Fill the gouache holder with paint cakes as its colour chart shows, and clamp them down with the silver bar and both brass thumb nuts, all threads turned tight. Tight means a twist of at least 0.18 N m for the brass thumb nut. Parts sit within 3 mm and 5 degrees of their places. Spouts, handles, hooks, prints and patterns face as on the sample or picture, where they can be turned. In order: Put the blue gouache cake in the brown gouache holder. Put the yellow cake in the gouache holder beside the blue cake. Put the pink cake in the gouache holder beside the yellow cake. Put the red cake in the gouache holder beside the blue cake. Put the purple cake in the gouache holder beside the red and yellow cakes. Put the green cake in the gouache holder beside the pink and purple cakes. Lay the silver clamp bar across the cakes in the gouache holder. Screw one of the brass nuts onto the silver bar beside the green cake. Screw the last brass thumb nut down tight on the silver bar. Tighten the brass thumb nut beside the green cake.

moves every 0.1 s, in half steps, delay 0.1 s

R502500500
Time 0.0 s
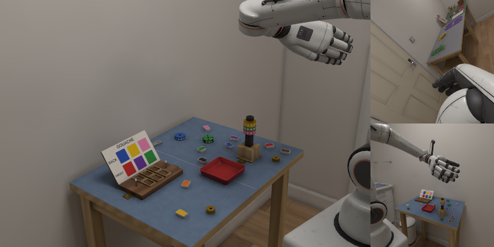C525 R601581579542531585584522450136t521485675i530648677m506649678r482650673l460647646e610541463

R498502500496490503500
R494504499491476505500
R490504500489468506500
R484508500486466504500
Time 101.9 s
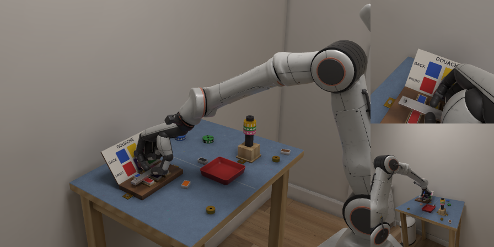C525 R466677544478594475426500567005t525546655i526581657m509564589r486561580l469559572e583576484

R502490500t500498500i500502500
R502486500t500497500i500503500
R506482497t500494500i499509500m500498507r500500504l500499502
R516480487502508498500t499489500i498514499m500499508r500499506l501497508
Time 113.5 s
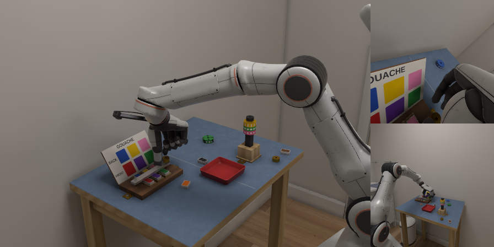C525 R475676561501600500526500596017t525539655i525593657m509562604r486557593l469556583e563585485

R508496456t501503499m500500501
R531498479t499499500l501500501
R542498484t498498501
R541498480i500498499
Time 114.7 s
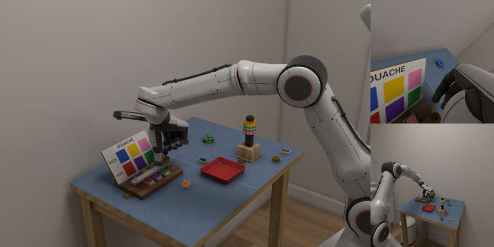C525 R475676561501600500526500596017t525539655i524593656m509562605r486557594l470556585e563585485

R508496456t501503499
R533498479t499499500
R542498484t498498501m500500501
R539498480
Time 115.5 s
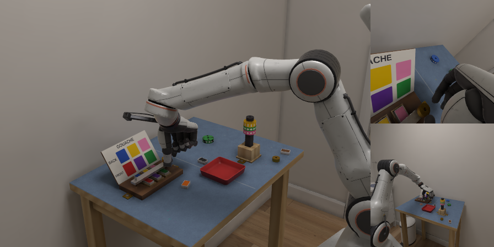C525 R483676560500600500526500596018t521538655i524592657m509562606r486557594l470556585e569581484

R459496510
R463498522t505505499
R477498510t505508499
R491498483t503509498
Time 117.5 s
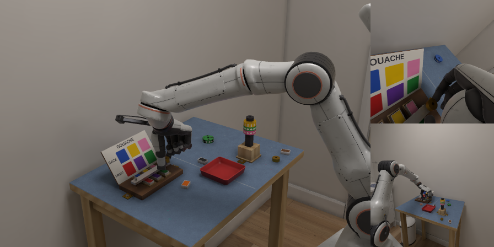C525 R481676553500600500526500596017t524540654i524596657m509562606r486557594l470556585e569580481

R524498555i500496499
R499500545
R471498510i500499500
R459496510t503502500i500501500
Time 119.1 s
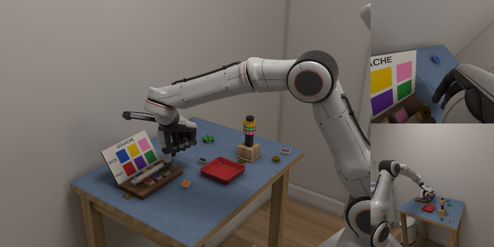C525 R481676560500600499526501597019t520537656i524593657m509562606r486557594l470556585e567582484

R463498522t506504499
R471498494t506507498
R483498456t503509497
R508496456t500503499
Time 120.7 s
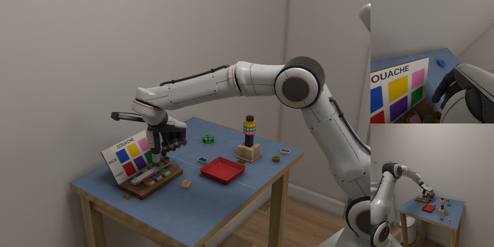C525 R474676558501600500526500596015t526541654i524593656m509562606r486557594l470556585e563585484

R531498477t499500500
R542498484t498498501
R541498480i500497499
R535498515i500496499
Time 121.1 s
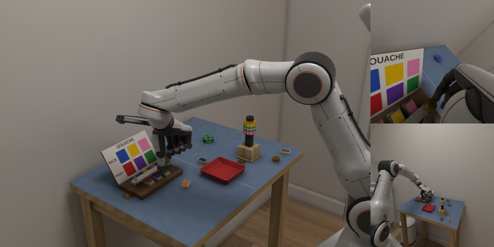C525 R481676553500600500526500597017t525540655i524596657m509562606r486557594l470556585e569580481

R524500555i500496499
R497500547i500499500
R469498511
R457496510t503503499
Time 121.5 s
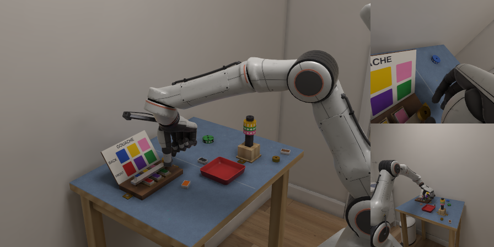C525 R481676560500600499526501597020t521536656i524593656m509562606r486557594l470556585e567582484

R463496524
R477498510t505508498
R491498483t503509498
R512496472t501506498
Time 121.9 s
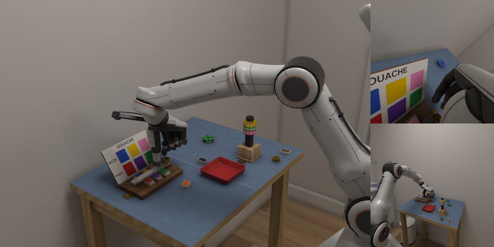C525 R475676560501600500526500596014t526541654i524593656m509562606r486557594l470556585e563585485

R529496479t499501500
R525498490t498498501
hold
R504500499t498498500
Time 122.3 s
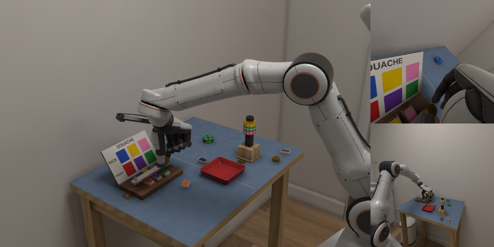C525 R479676558500600500526500596015t525541655i524593656m509562606r486557594l470556585e566582483

hold
R504496499
R512496498
R524498500t501500500
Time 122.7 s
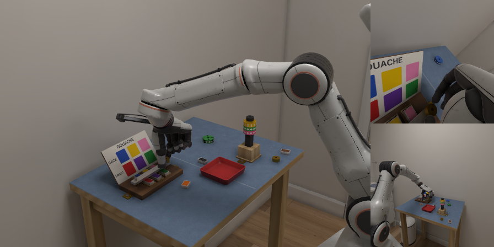C525 R480676557500600500526500597016t524540655i524593656m509562606r486557594l470556585e567582483

R530498514
R524496525
R496498515t500501500
R468498501
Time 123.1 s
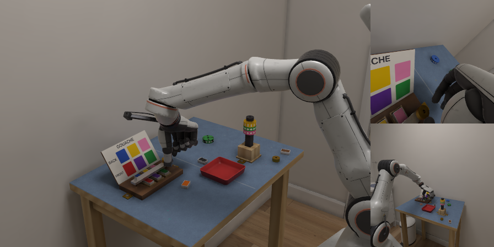C525 R483676560500600500526500597019t521537655i524593656m509562606r486557594l470556585e569581484

R459500510t503505499
R463498524t505506499
R475498510t506509498
R490498485t504510497
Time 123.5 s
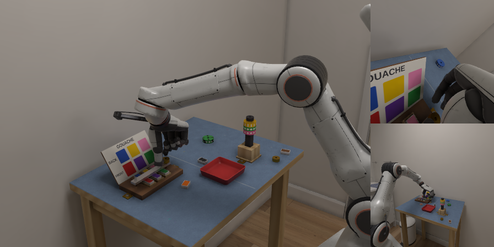C525 R476676562501600500526500597017t525539655i524593656m509562606r486557594l470556585e563585486

R514496474t501507498
R531498477t499500500
R523498489t498497501
Rt496497500
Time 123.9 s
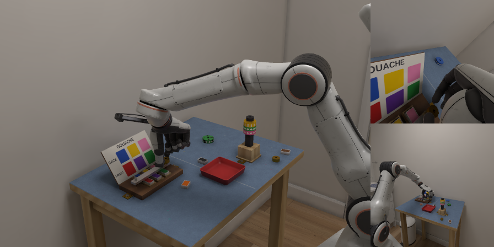C525 R479676558500600500526500596014t526542654i524593656m509562606r486557594l470556585e566582483

Rt497498500
R504498499t499499500
hold
R502496500t501498500i500503500
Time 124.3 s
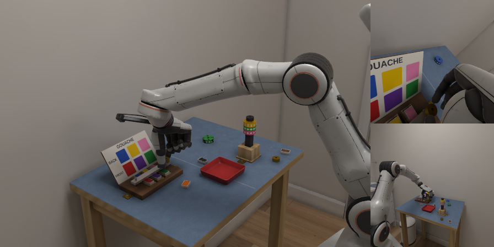C525 R479676558500600500526500597016t524540654i524593656m509562606r486557594l470556585e567582483

R502488500t500493500i499507500
R502476500
R504460501
R506448501
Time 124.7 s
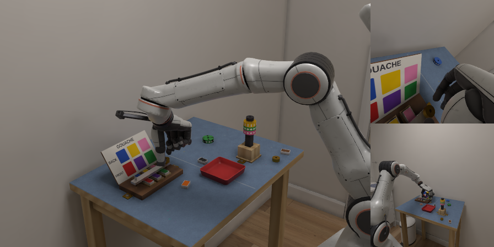C525 R479671558500600500526500597026t524534654i523599657m509562606r486557594l470556585e567582483

R513432504
R519422507
R535416515
R548414521
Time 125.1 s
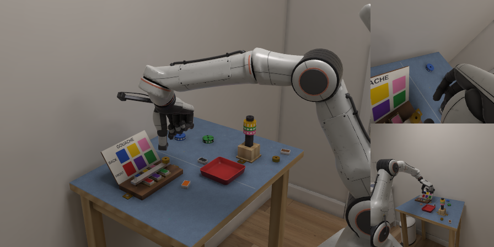C525 R483655559500600500526500597026t524533654i523599657m509562606r486557594l470556585e573579481

R564420523
R577432525
R589448525
R595460524
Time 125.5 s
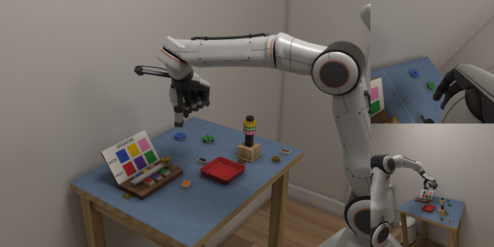C525 R499641565500600500526500597026t524533654i523599657m509562606r486557594l470556585e585574478

R600472521496500501500
R604482517494500501500
R605490515490500501500
R607496510488498502500
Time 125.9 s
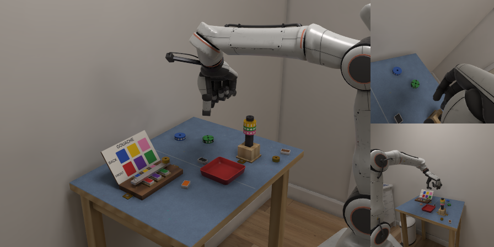C525 R521637568498600495525505597026t524533654i523599657m509562606r486557594l470556585e599571472

R606502506486498502500
R605508500486498502500
R605514496486498500500
R602520493488498500500
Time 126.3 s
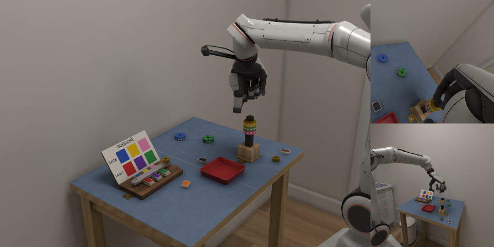C525 R544638568495599485523516596026t524533654i523599657m509562606r486557594l470556585e609570464

R599526489492498499500
R597532485496498499500
R594542480500496498500
R586550479504496497500
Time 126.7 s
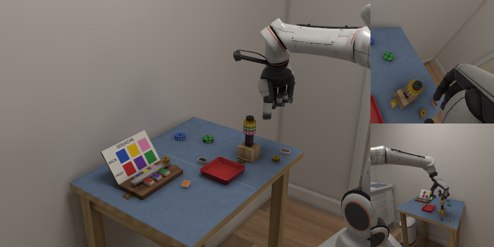C525 R565646565495598480520520596026t524533654i523599657m509562606r486557594l470556585e615571453

R574564481510496497500
R562578483516496496500
R535582493519498495500
R512584502519498495500
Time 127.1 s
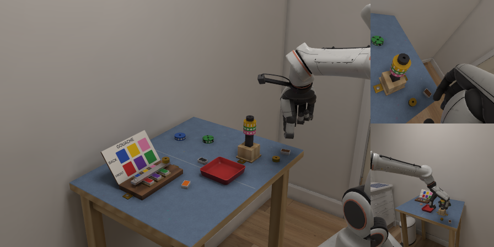C525 R578661562497599490518511598026t524533654i523599657m509562606r486557594l470556585e618574441

R492578511518498495500
R482562517514498496500
R478550517
R480536515506500499500
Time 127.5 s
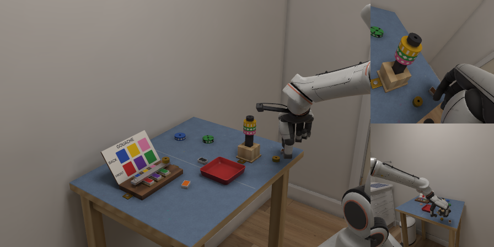C525 R576676565500600498517502599026t524533654i523599657m509562606r486557594l470556585e617573446

R487520510
hold
hold
hold
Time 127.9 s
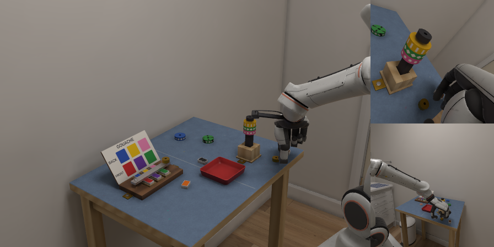C525 R574679567500600500517500599026t524533654i523599657m509562606r486557594l470556585e616572449

hold
hold
R500500500
R498500500
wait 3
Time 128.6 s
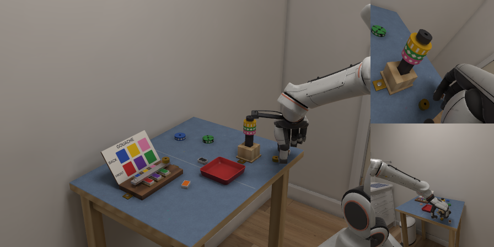C525 R574679567500600500517500599026t524533654i523599657m509562606r486557594l470556585e616572449

R500512516t501508500i501495500
R498526529
R493530523i501495500
R489524510t500502500i500495500
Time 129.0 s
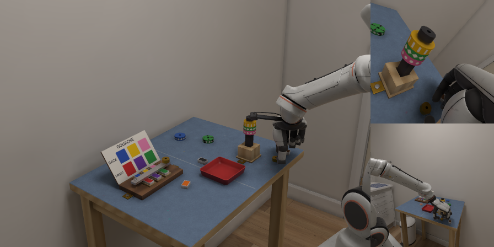C525 R573683571500600499517501599016t525541654i524595657m509562606r486557594l470556585e613571455

R490516501i500495500
R496512499t499497500i500495500
R498506500t500496500i501495500
Rt500496500i501495500
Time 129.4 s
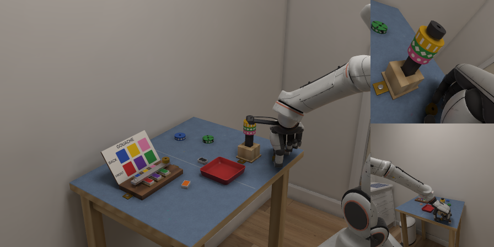C525 R572686571500600500517500599015t524540654i525590656m509562606r486557594l470556585e612570457

R500502500t500498500i501496500
R502500500i500496500
R502494500i500496501
R502484500i500496501
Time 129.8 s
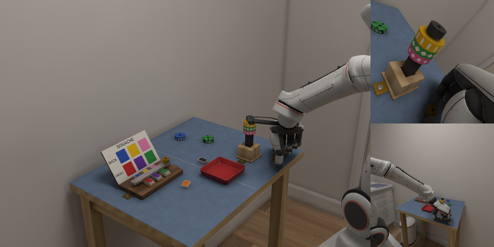C525 R572686571500600500517500599014t524537654i526584656m509562606r486557594l470556585e612571457

R500472500i501495500
R500466500i501494500
R500476500i501495500
Ri500495500
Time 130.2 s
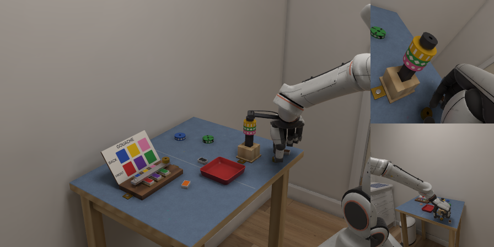C525 R572680572500600500517500599012t524537654i526578657m509562606r486557594l470556585e613571455

Rt501507500i500498499m500500499r500500499
Rt500506500i500498500m499500500r501500500
Rt500509500
Rt500507500
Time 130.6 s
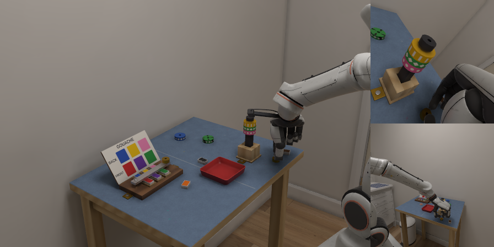C525 R572680572500600500517500599003t524543655i527575657m509562605r486557594l470556585e613571454

Rt500507500r499500500
R502498498i499509499
R511496490t500496500i498514499
R520496485t500489501i498518500
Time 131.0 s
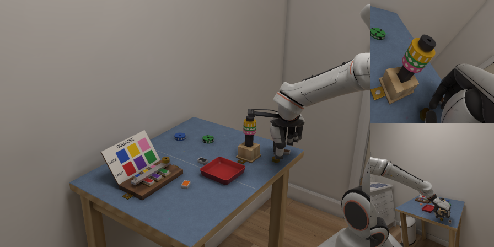C525 R572679571500600500517500599002t524549655i526583656m508562606r486557594l470556585e614571453

R520498483t499484500i497517500
R516500485
Ri499506500
R504500497
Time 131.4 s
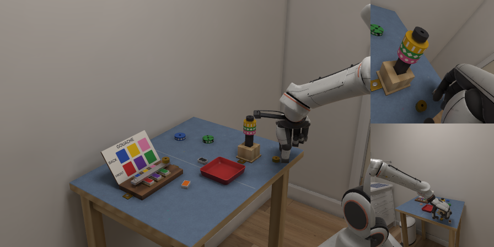C525 R576679568500600500517500599026t523533655i523599656m508562606r486557594l470556585e616572449

hold
hold
R491512509t501506500i500497500
R482524517t501508500i501495500
R480528515i501495500
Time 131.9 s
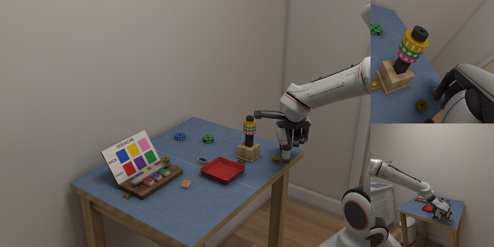C525 R575681569500600500517500599023t524536655i524598657m508562605r486557594l470556585e614571453

R485524508t500503500i500495500
R492518501i500495500
R496512499i500495500
R498506500t500501500i500495500
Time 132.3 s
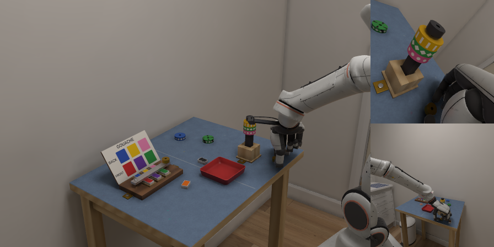C525 R572686571500600500517500599015t524541655i524593656m508562605r486557594l470556585e612571457

Rt500503500i500495501
Rt500503500i500496501
Rt500504500i500496501
Rt500503500i500495501
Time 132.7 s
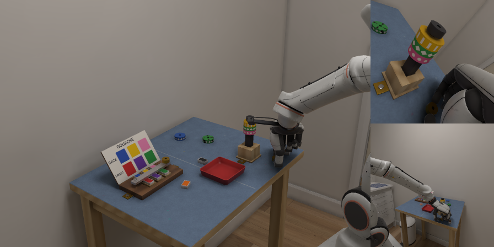C525 R572686571500600501517499599010t524543655i525589656m508561605r486557594l470556585e612571457

R502504498t500499499i500499500
R502498498t500501499i500498499m500500499r500500499l500500499
R502488498t501504498i501496498m500500496r500500496l500500497
R500472500t501507497i501493497m501500495l501500496
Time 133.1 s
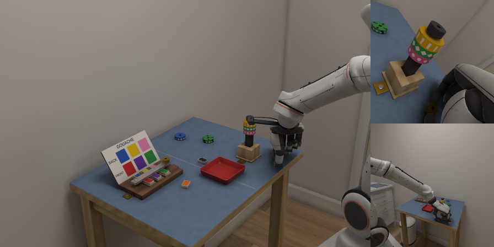C525 R572686571500600500517500599009t524544654i525587656m509561604r486557593l470556584e613571456

R500464500m500500495r500500496l501501496
R500476500t501507498i501493498m500500495r500500496l501501496
Rm500500496r500501496
Rm500500496r500501496l501501497
